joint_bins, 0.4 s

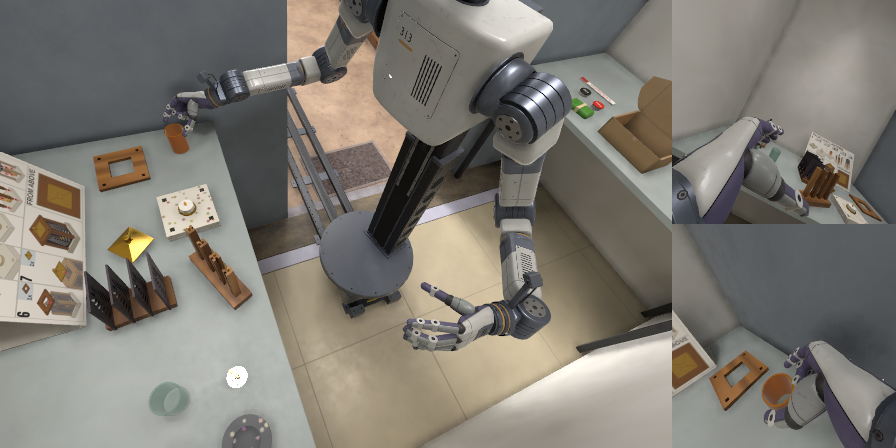R joints -12 29 12 100 -1 -40 102, 530 -493 87, 76 21 -62, 26 -96 0, 48, tips 15 4 124, 15 89 126, 6 43 74, -10 40 66, -21 39 59. L joints -23 14 44 113 116 -62 -13, 384 360 256, 43 -88 -19, -85 -34 -40, 96, tips 15 12 123, 21 -106 124, 4 -106 125, -13 -107 122, -28 -104 102. Torso joints 788. Base. Camera 689 373 855, -40 -35 -85, -79 60 12

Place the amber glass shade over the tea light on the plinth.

129 124 126 117 122 138 130 111 128 132 128 128 125 128 128 128 128 128 128 128 128 128 128 128 128 128 128 128 128 128 255 128 128 128 128 128 128 128 128 128 128 128 128 128 128 128 128 128 128 128
